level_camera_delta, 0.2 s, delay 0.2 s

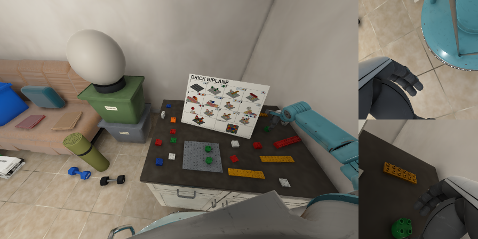R 543 537 460, 0 100 0, 61 0 79, 52, tips 15 13 124, 21 80 125, 4 80 125. L -245 942 -252, 11 72 -68, 21 -69 -70, 52, tips 15 -13 124, 21 -80 125, 4 -80 125. Base. Head -14 47. Camera 1499, 0 73 68, 100 0 0

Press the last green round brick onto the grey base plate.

R500526503500493500476t500513500i500487500m500487500 L500500500t499500500i500500500m500500500 B500500500
